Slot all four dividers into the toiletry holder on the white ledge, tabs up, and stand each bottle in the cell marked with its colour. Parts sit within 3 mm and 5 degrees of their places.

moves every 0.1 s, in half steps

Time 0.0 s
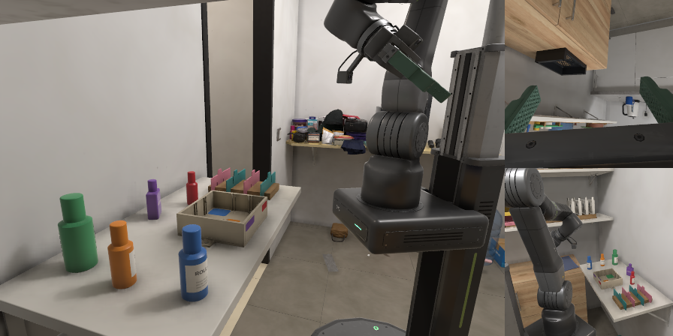C514 R576501373549563439569516571110e615423459

hold
R492502503500502500500
R480504506503506501500
R460506512506514501500
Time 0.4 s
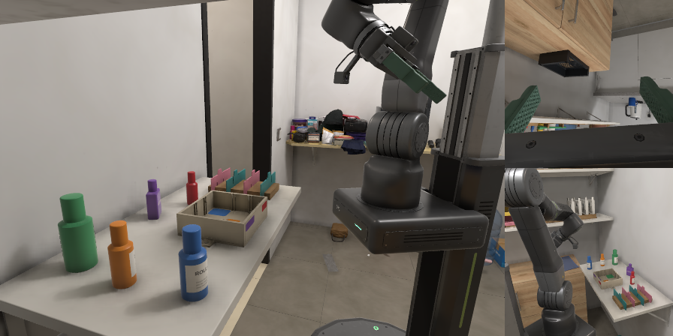C514 R573501374547564438571515569110e615423458

R437510521508522504500
R421514529511528505500
R415516538512530504500
R415516545514530503500
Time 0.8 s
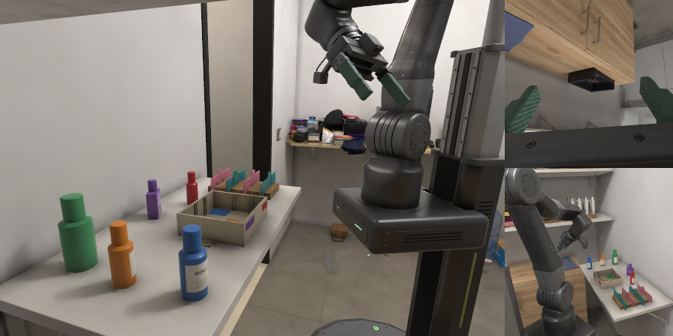C514 R558504380534569436582513556110e615422452

R416516551514532503460
R419518559514532503460
R422516564514532503460
R427516568513530501500
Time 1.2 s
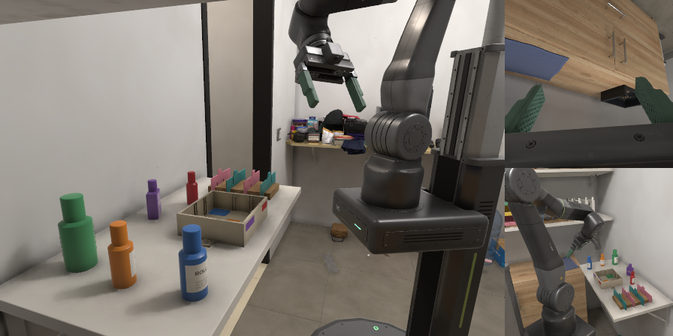C514 R541507392518575437593509537100e613421445

R433516573513530501460
R437516578514532500460
R443514584514532500470
R448514588513530498500
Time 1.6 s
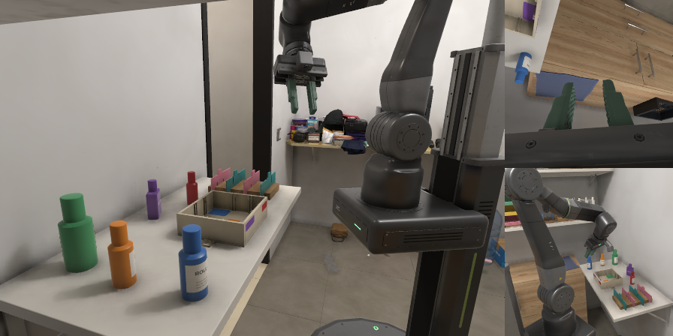C514 R526511412502582442599506512030e608420440

R455514590513530498500
R458516593512530497500
R465514595512530497500
R472514598514530496500
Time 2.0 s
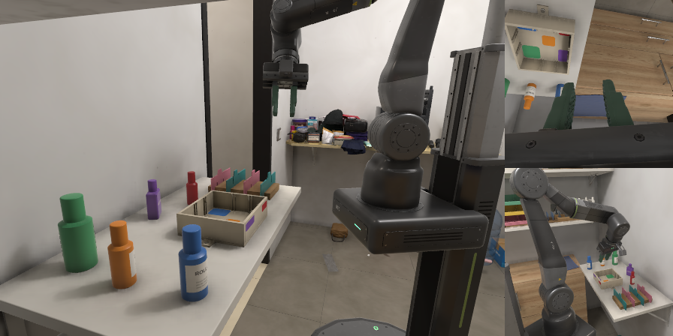C514 R518514432492586450599503490030e602419438

R478514601514530496500
R486514598512528497500
R493512594511526495500
R497510574508520494500
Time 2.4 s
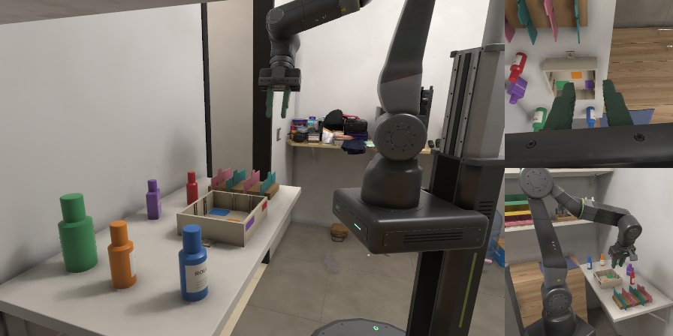C514 R516516451487590458596501473030e596419438

R497508550507514496500
R501504526504508499500
R501500509
hold
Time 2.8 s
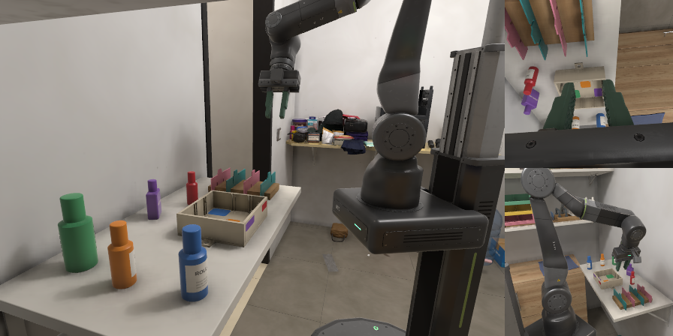C514 R516517458485591462594501466030e594419438

hold
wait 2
R500502500
R500510500e498510501
R502524499e500526500
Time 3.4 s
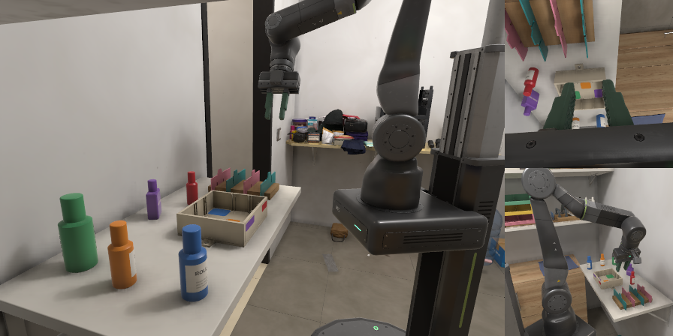C514 R515519458485591462594501466030e594419438

R502538499e500538500
R500548500e496542501
R499552498e494542502
R499546498e498542501
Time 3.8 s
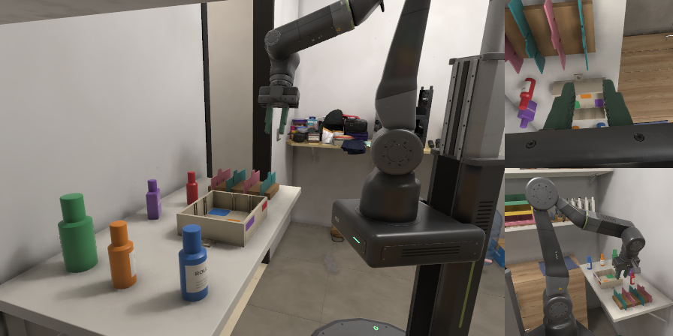C514 R515528458485591462594501466030e593428439

R500540500e500542500
R500538500e502542499
R502540499e502542499
R502540499e500542500
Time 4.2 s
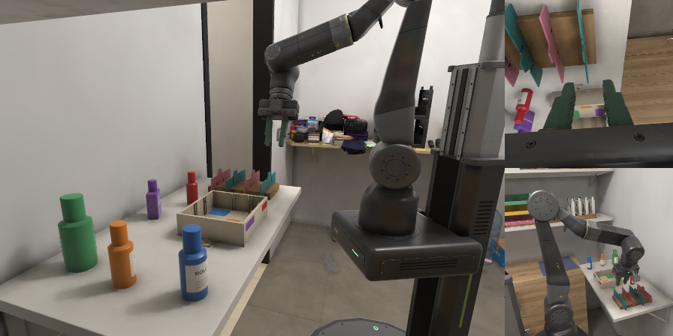C514 R516539458485591462594501466030e593437439

R500534500e503540498
R500520500e506534498
Re506518498
hold
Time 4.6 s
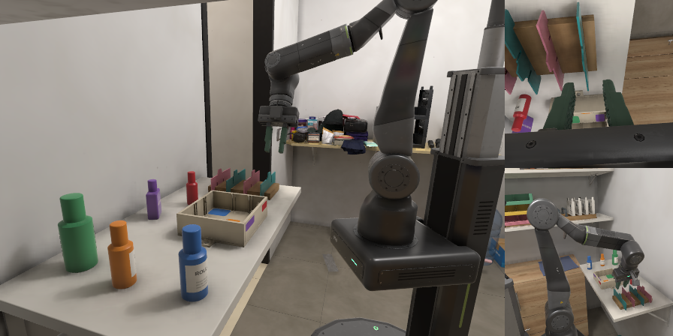C514 R516542458485591462594501466030e594444438

hold
hold
hold
R498514497
R495530496
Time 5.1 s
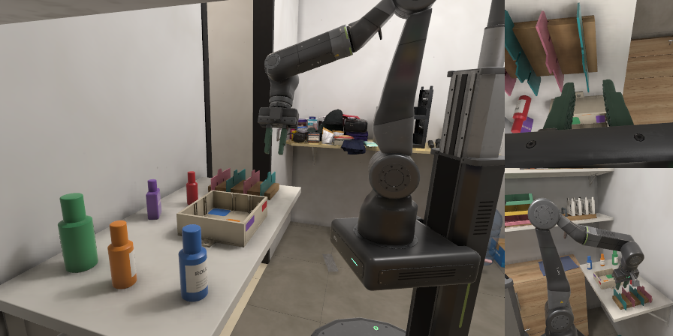C514 R515544457485591462594501466030e594444438

R492544496501500497500
R491552494
R492554491
R492552488
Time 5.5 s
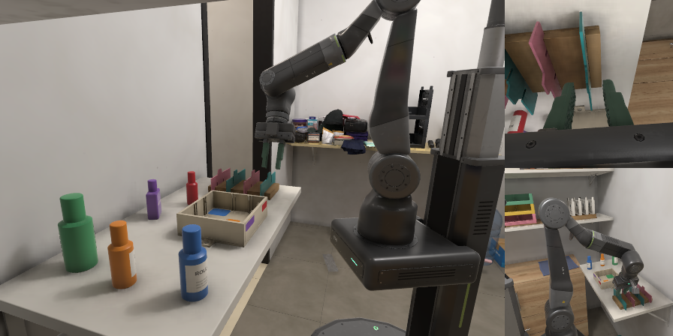C514 R513555456486591462594500466030e586444441

R493546486
R494538484
R497526488
R499516491
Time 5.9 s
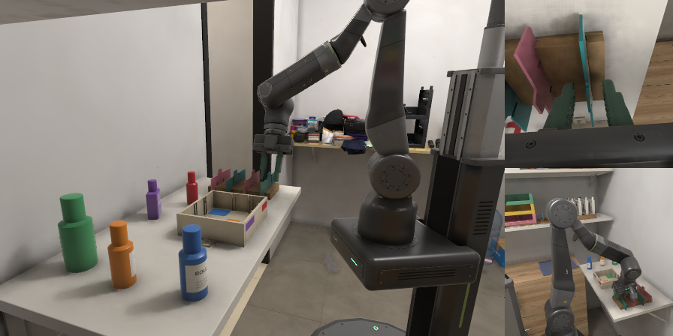C514 R512563453487591462594500466030e579445443

R499508496
R500502500
hold
R500498500500500500470
hold
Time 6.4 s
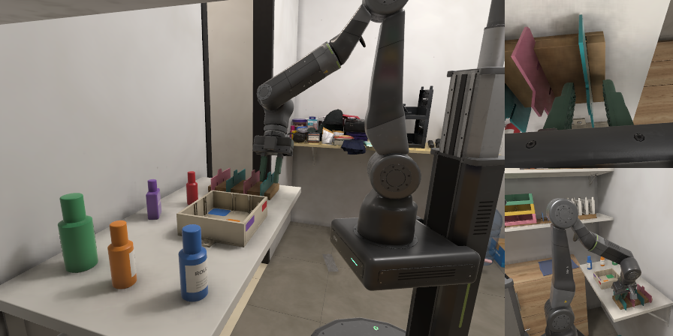C514 R512563453486591462594500466030e579445443

hold
hold
hold
hold
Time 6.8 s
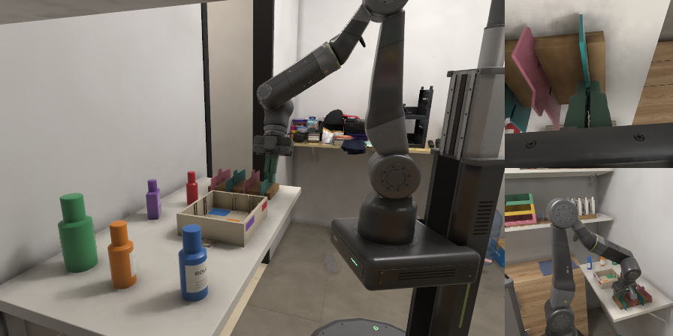C514 R512563453486591462594500466003e579445443

R502498499
R502486499
R502472499
R498460497
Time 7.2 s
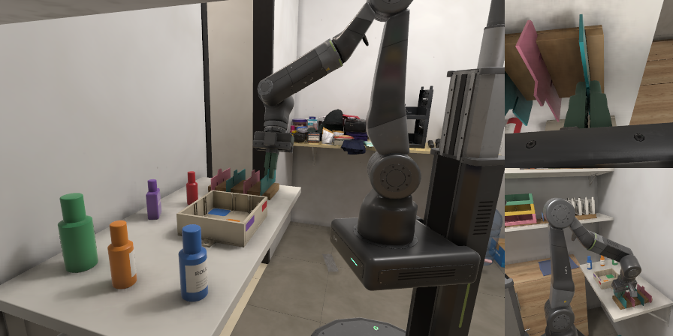C514 R512559453486591462594500466003e581444442

R494454487
R479454461
R467458436497498499500
R454466417496498501500
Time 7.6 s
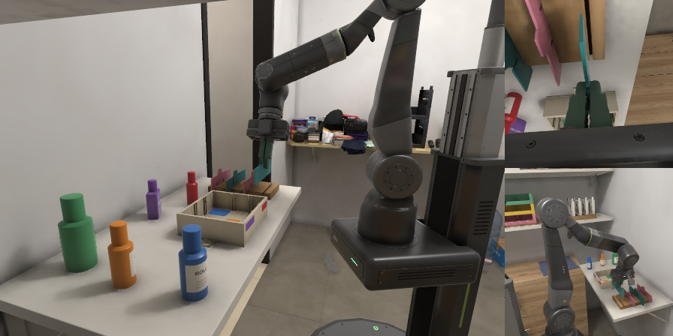C514 R506550443487591461594499467003e587444440

R449474409495500503500
R447480403495500503500
R447484403494500502500
R446490401494500502500
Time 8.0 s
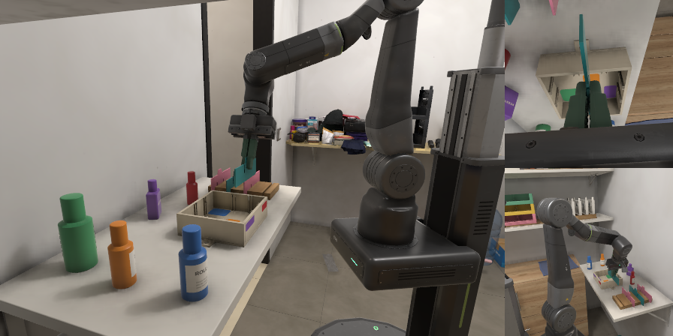C514 R495546423486590459594500467003e583444438

R447496403494500502500
R449502409494500502500
R456510419495500503500
R469516443
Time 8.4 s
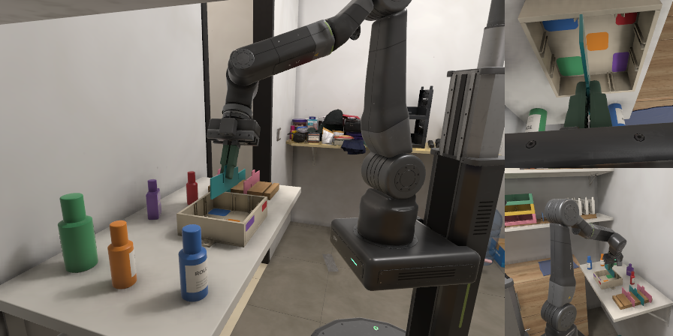C514 R485547404485588456595500467003e574445434

R482518469
R492510488498500501500
R499504498
hold
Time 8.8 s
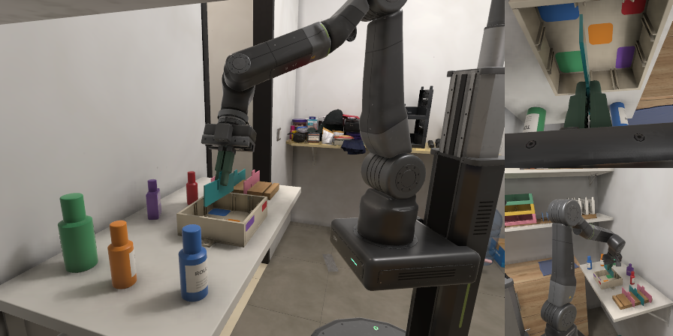C514 R483549401485588455594500467003e570446433

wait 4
R503498501
hold
hold
hold
R499506503
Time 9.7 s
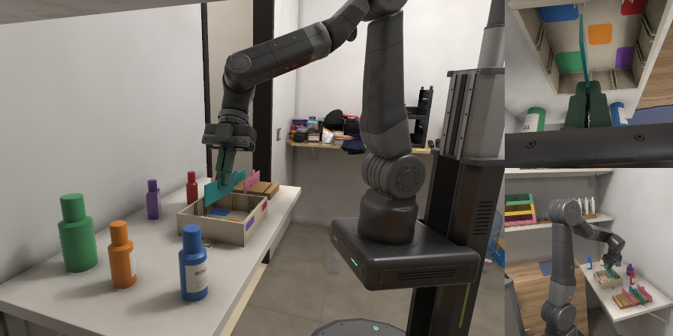C514 R483549401485588455594500467003e570446433

R499512503
R501516502
R501516502
R503512505
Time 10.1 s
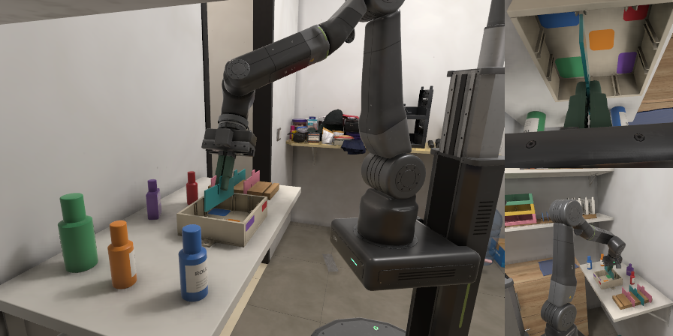C514 R483552402485588455594500467003e568447432

R504508507502500499500
R502506503506500498500
R501510502509500496500
R500516500509500496500
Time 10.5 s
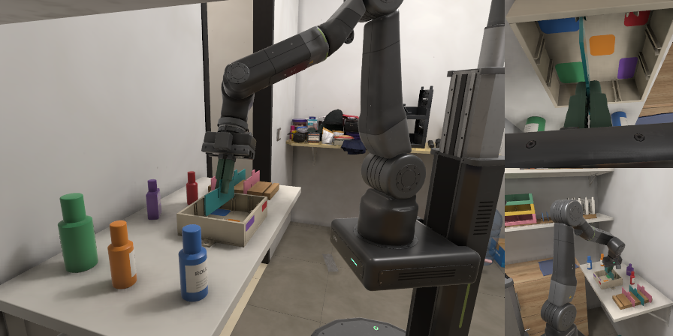C514 R483554402485589457594500467003e567447432

R502520499508500497500
R502524499
R503526501
R501526502
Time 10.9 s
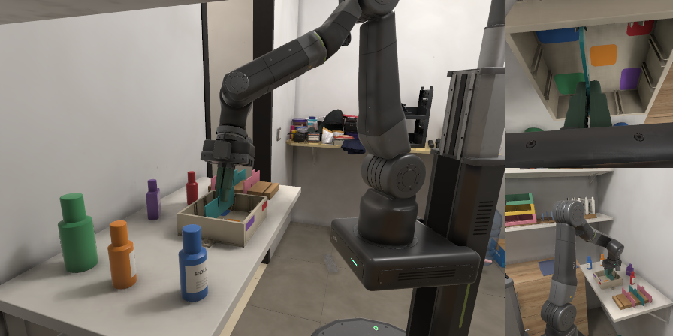C514 R483559402487591461594500467003e564448430

R501522502
R501516502
R503510501
R503506501
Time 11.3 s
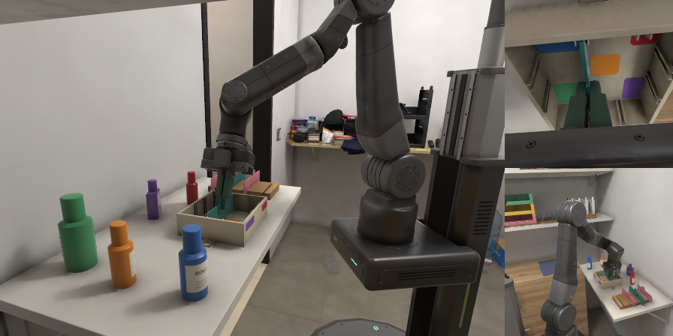C514 R483563402487591461594500467003e561449429

hold
hold
R501500502500500500511
hold
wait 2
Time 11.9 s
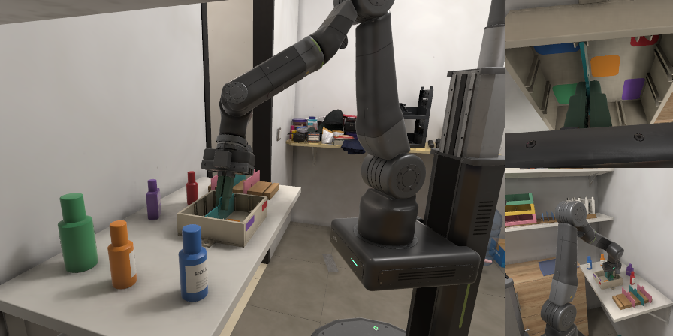C514 R483564402487591462594500467003e561449429

hold
hold
R501492502
R504480507
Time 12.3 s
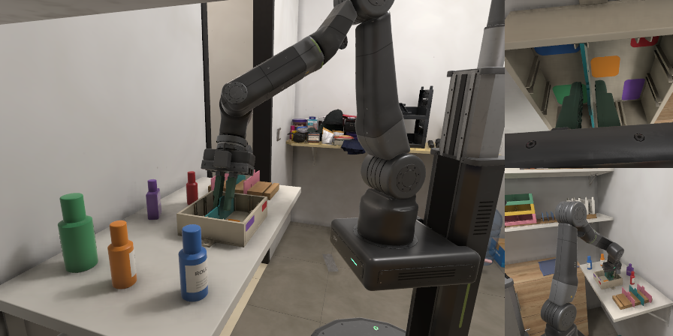C514 R483563402487591462594500467014e561449429

R506466520
R509450535502500499500
R510444558514500496517
R509448585529500490500
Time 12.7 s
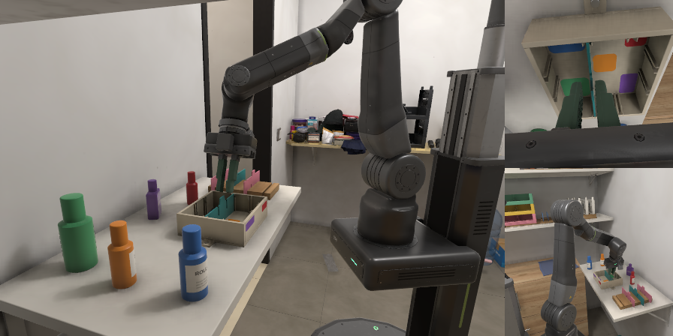C514 R484554410488593465594500467014e568447433

R507460604543500486500
R503474613553500482500
R503486616557500481500
R502494614560500479500
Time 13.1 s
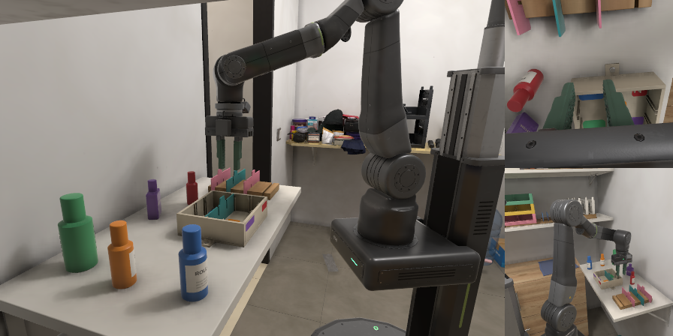C514 R485547433500600500594500467031e568447433

R503502606557500481500
R503514594549500484500
R506518573537500487500
R505520547522500493500
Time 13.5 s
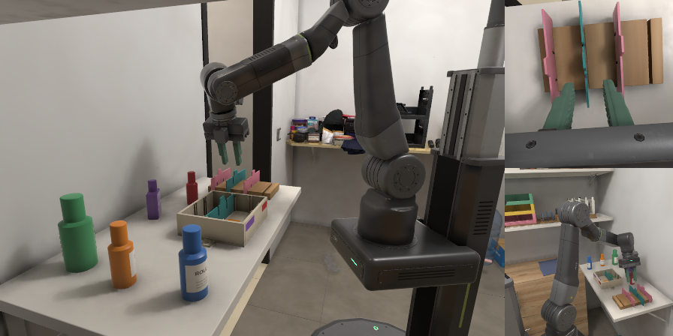C514 R486549451512594532594500467031e559449432

R504516524511500498500
hold
R501500502
hold
hold
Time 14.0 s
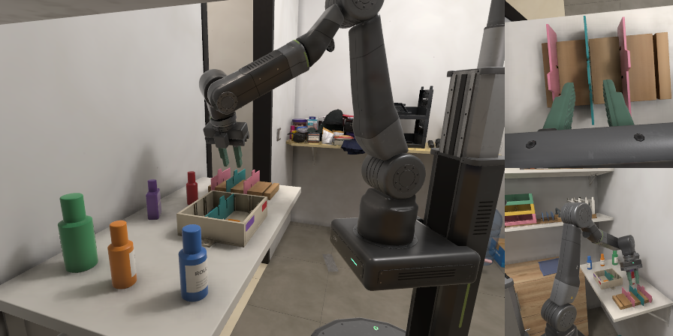C514 R486551456514591538594500467031e557450432

R504514507
R508532512
R508542516
R508544519
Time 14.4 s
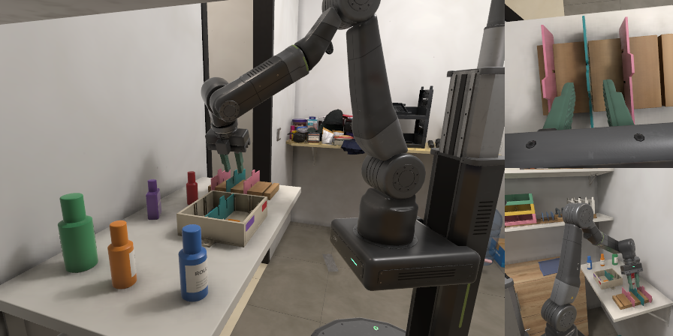C514 R487557458514591538594500467031e554451432

R507536517
R507524510500500500470
R505510504
hold
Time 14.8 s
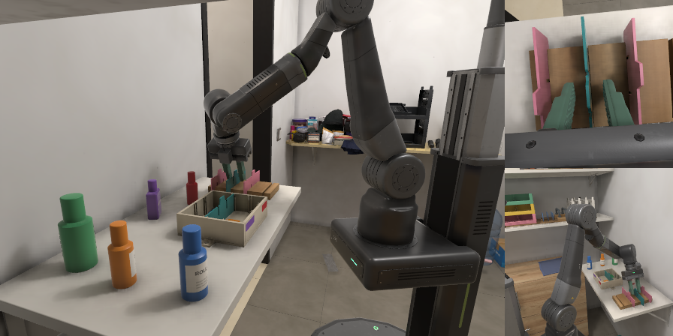C514 R488563461514591538594500467031e552452433

R501500502
hold
hold
R502496499
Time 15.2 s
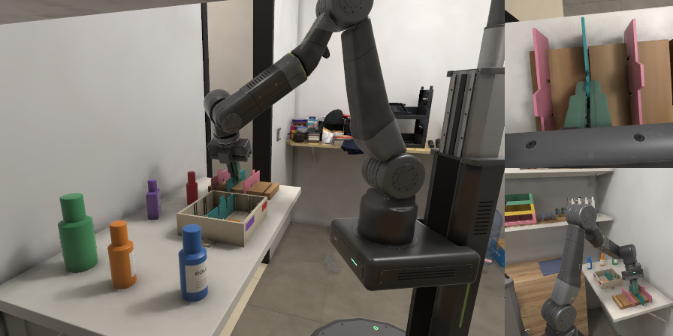C514 R488563461514591538594500467003e551452433

R502486499
R502470499
R502454496
R502444489500496500500
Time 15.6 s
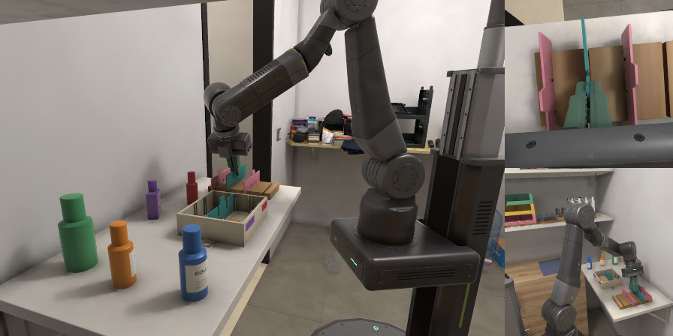C514 R488557461514591538594500467003e555451433

R505450475500480500500
R506460462500462500500
R505470453502446499500
R504476449503436501500
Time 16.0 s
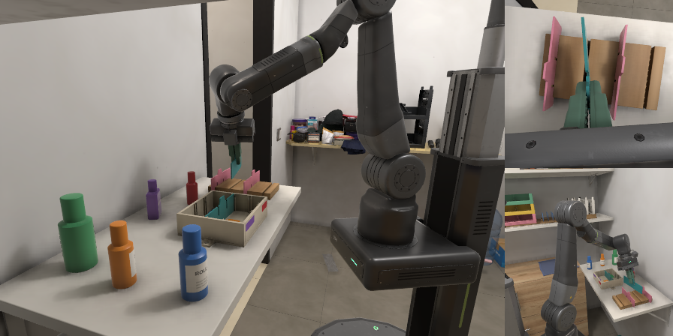C514 R489548453504591541600500492003e565448432

R506482448501430502500
R507484450500428500500
R507488452500428500500
R505492453501428502500
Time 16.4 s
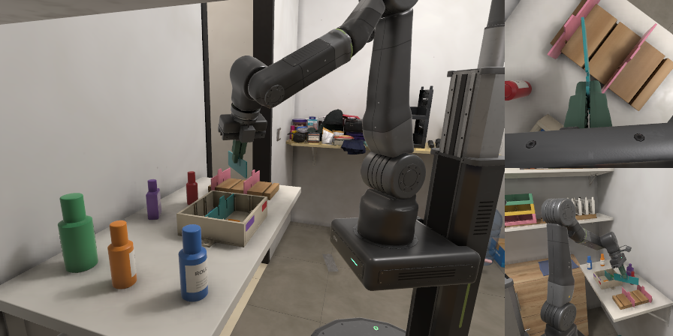C514 R490545442481591538590500544003e578445433

R505492453501428502500
R505494453501428502500
R503494455500428500500
R503496455500428500500
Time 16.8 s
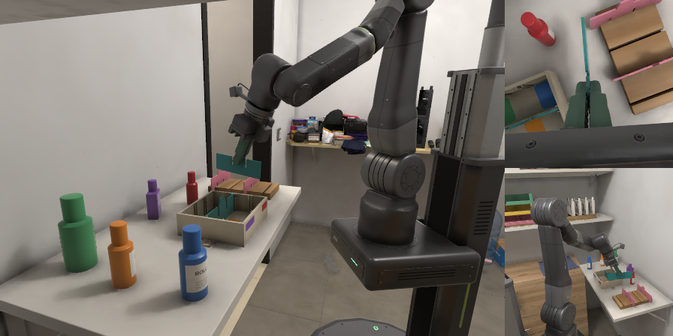C514 R490544432463590524554500584003e588444436

R503498455499428503500
R505498453499428503500
R506498455500428500500
R503498455500428500500
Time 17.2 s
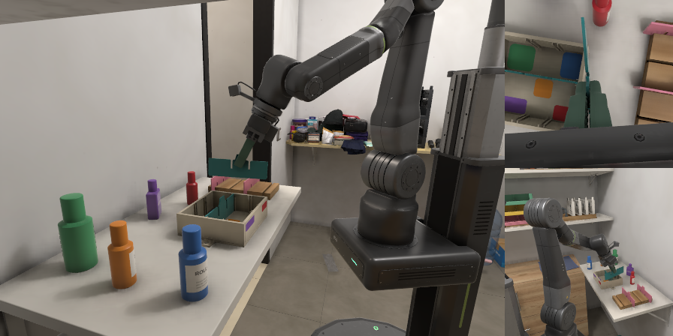C514 R491543422455589501502500600003e594444439

R502500456499428503500
R504502456499428503500
R504502456498428501500
R503504455498426501500
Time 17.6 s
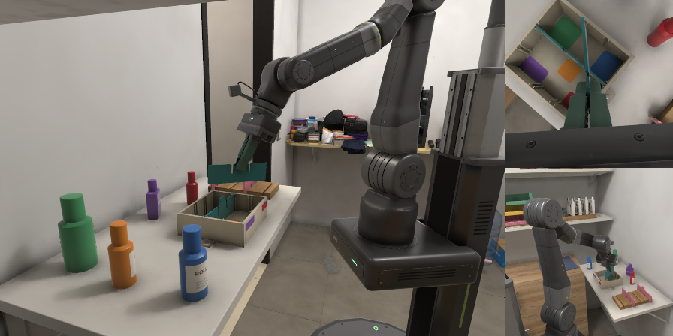C514 R492544413458589480457500590003e594444439

R504506452498426501500
R505508453498428501500
R504510459498434501500
R503512464498444501500
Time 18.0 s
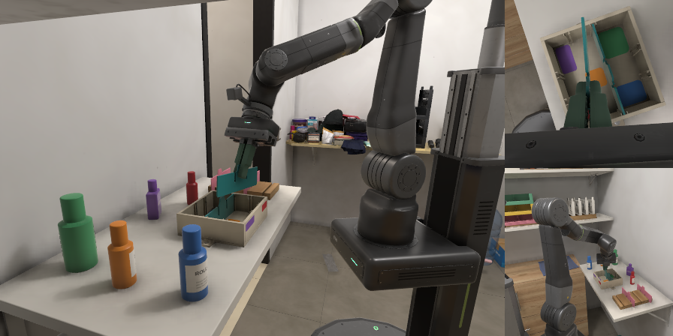C514 R493546402476588459414501551003e585444436

R504514473498462501500
R503514483500478500500
R503510493
hold
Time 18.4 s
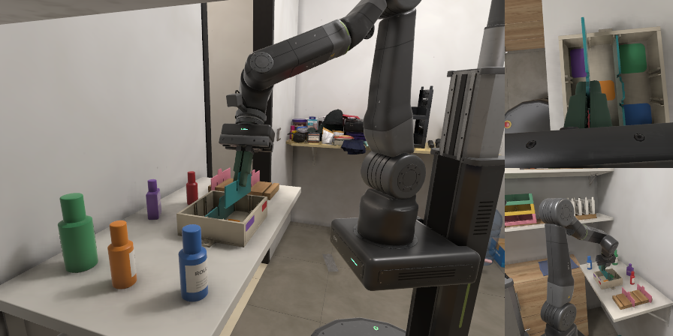C514 R493549398485588455406501533003e579445434

hold
hold
R500506500
R500512500
R500516500
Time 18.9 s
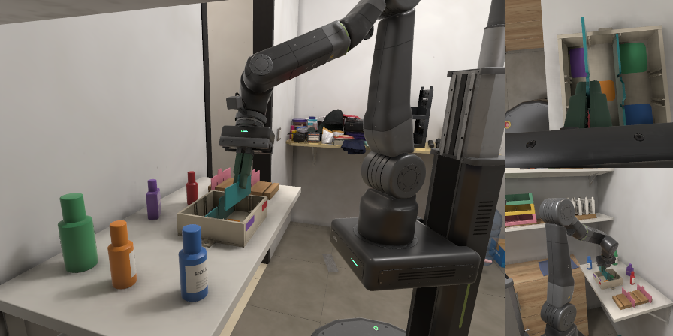C514 R493550398485588455406501533003e578445434

R501518502
R502514503503498501500
R503508505504498499500
R502506503506500498500
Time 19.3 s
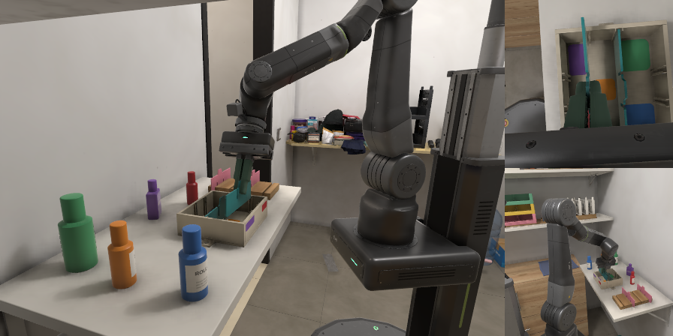C514 R493553398485589456405500532003e576445433

R501510502511500498500
R500516500511500498500
R502520499508500497500
R502524499
